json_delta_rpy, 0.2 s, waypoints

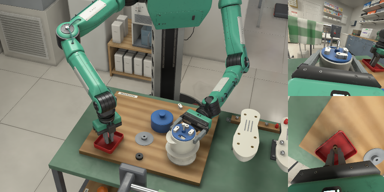R 672 -407 45, 0 1 -100, -42 91 1, 12. L 778 -111 142, 68 -73 0, -73 -68 0, 99. Base. Camera 1753 -401 1184, -76 10 -64, 14 99 -1

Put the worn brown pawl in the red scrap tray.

{"right": {"position": {"x": 0.2, "y": -0.1, "z": -1.0}, "rotation": {"roll": 0.0, "pitch": 0.0, "yaw": 0.1}, "grip": 0.30}, "left": {"position": {"x": 0.3, "y": -0.7, "z": -1.8}, "rotation": {"roll": 0.8, "pitch": 0.3, "yaw": -0.4}, "grip": 0.73}, "base": {"forward": -0.1, "left": 0.2, "turn_left": 0.0}}
